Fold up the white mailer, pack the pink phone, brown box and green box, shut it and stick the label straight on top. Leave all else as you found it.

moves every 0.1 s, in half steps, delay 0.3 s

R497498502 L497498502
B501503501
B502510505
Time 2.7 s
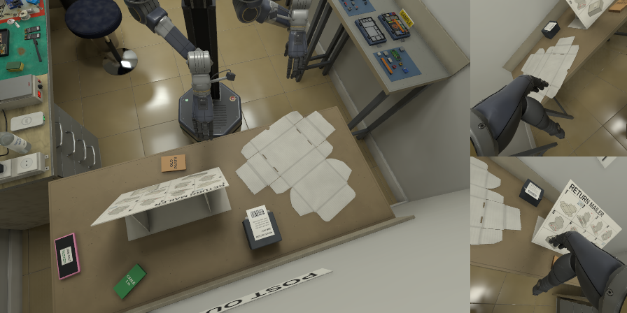C570 R481704358500600500506500400096t515488623i521606624m504606625r487607622l472604602e466708437 L562700429500600500494500600096t515512623i521394624m504394625r487393622l472396602e581707501

R501500502 L501500502 B505520510
B507531515
B509540519
B511547522
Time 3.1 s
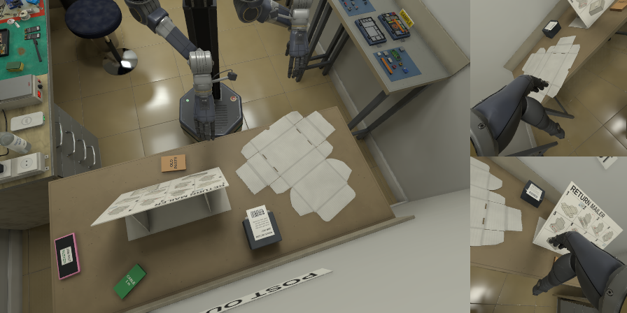C570 R484704358500600500507500400096t515488623i521606624m504606625r487607622l472604602e468708436 L565699430500600500493500600096t515512623i521394624m504394625r487393622l472396602e583707502

B512552525
B512555527
B512556527
B512556527
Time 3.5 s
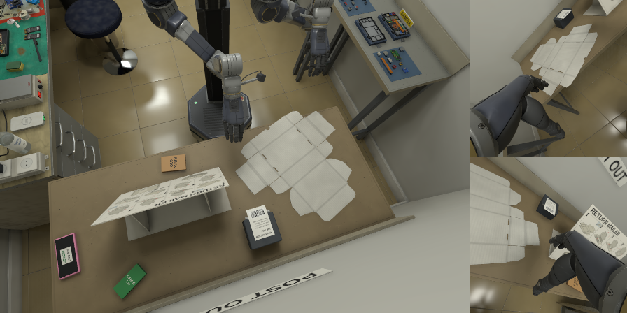C570 R512704357500600500513500401096t515488623i521606624m504606625r487607622l472604602e488708434 L588700433500600500487500599096t515512623i521394624m504394625r487393622l472396602e599707506

B512555526
B511551525
B510545522
B509537518
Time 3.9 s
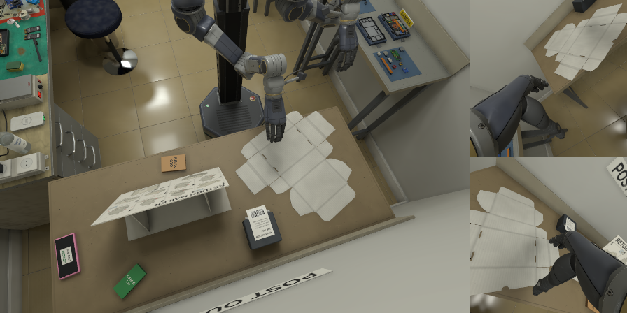C570 R549704358500600500522500402096t515488623i521606624m504606625r487607622l472604602e519708433 L619700441500600500478500598096t515512623i521394624m504394625r487393622l472396602e623707514

B507529514
B504519510
B502509505
hold
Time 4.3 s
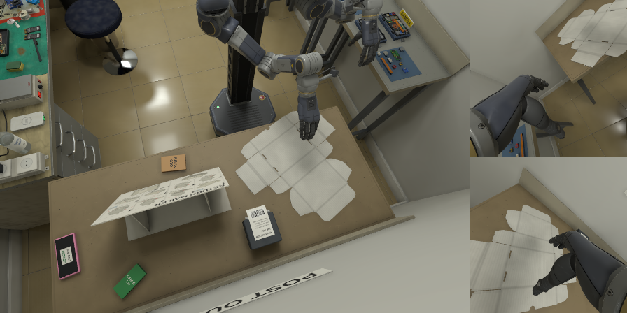C570 R577704361499600500528500404096t515488623i521606624m504606625r487607622l472604602e544708434 L642700448499600500472500596096t515512623i521394624m504394625r487393622l472396602e642707521

hold
hold
hold
hold
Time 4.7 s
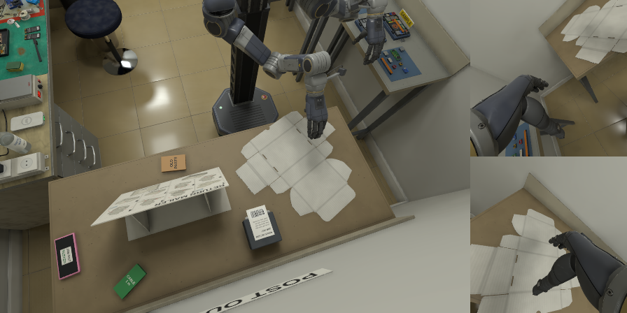C570 R581704362500600500529500404096t515488623i521606624m504606625r487607622l472604602e550708435 L645700449500600500471500596096t515512623i521394624m504394625r487393622l472396602e647707524

hold
hold
hold
hold
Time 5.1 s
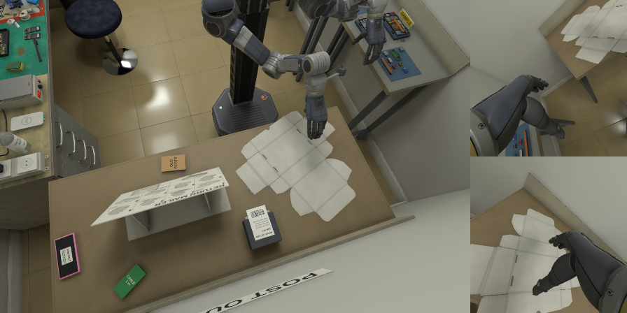C570 R582704362500600500529500404096t515488623i521606624m504606625r487607622l472604602e550708435 L645700449500600500471500596096t515512623i521394624m504394625r487393622l472396602e647707524

R500496500499498498500
R506492494496494498500
R509484485493490497500e493498481
R514478477491486496500e488498470
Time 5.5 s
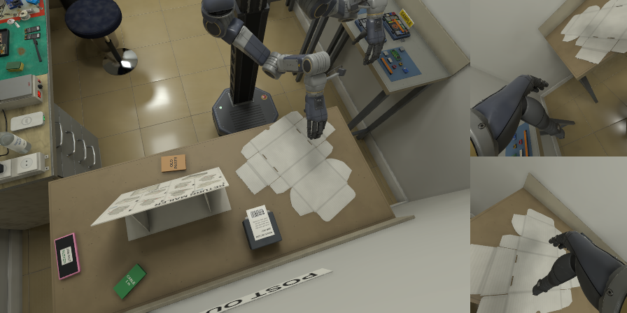C570 R582704362500600500529500404096t515488623i521606624m504606625r487607622l472604602e550708435 L645700449500600500471500596096t515512623i521394624m504394625r487393622l472396602e647707524

R518472472487482494500e485498465
R520466468484478493500e480498461
R523464465481474493500e474496455
R525464461480472494500e469496451
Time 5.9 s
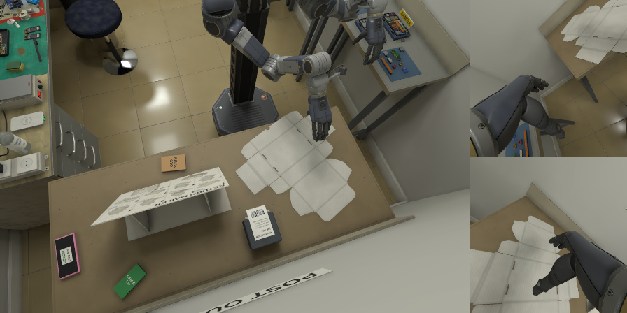C570 R585700357502600494537494407096t515488623i521606624m504606625r487607622l472604602e549707431 L645700449500600500471500596096t515512623i521394624m504394625r487393622l472396602e647707524

R525464461478470495500e464496447
R522466460478468495500e457496442
R517472459480468494500e450494439
R512480459482468495500e443492439
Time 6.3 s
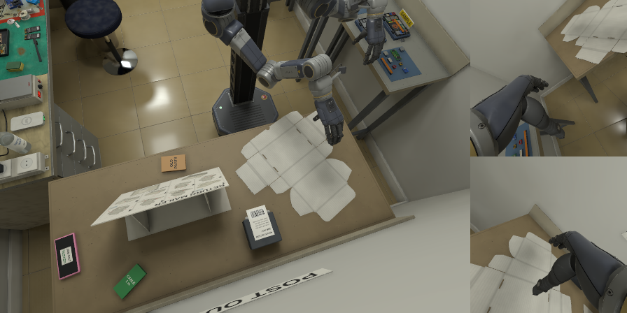C570 R591693349508598481554480419096t515488623i521606624m504606625r487607622l472604602e543706421 L645700449500600500471500596096t515512623i521394624m504394625r487393622l472396602e647707524

R505488459483470496500e435492442
R497496457485472495500e430492445
R487506456488474496500e425492448
R476514454492476495500e421490453
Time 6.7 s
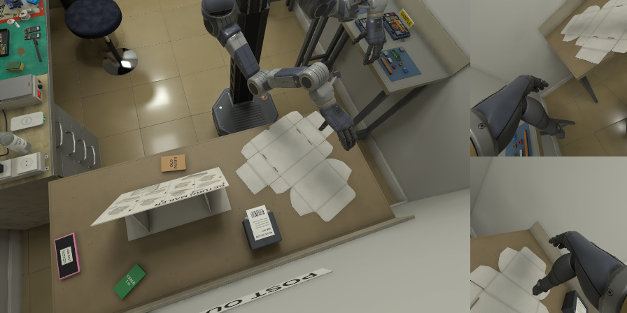C570 R596687338518594469573467440096t515488623i521606624m504606625r487607622l472604602e529704405 L645700449500600500471500596096t515512623i521394624m504394625r487393622l472396602e647707524

R465522451496482493500e418490460
R454526449497486492500e415490466
R444530448499490491500e414490472
R434532444504496491500e415486478
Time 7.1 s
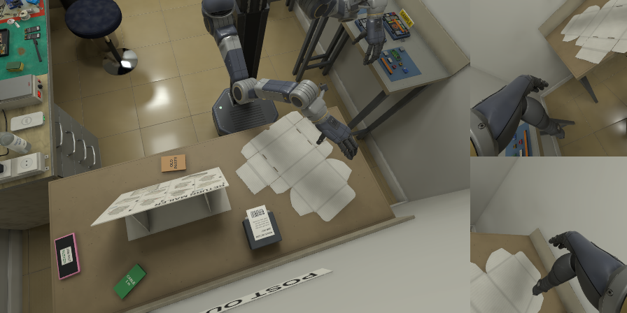C570 R593690329525591467580462455096t515488623i521606624m504606625r487607622l472604602e517702397 L645700449500600500471500596096t515512623i521394624m504394625r487393622l472396602e647707524

R427534444505502490500e424488484
R421532446505504490500e426490492
R419530450504508491500e429490495
R416526453504510491500e435490498
